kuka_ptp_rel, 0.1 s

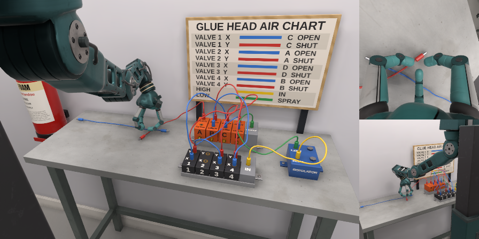R joints -19 52 38 -29 -109 -104, 521 137 31, -44 8 -89, -29 93 23, 24, tips 0 -20 136, 17 10 136, -17 10 136. Torso joints 682. Base. Camera -189 -326 534, 80 35 -48, 37 -93 -5

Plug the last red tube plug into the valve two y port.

PTP_REL {A1 -0.21, A2 -0.53, A3 -0.29, A4 0.27, A5 0.52, A6 0.83}
GRIP(19.7)
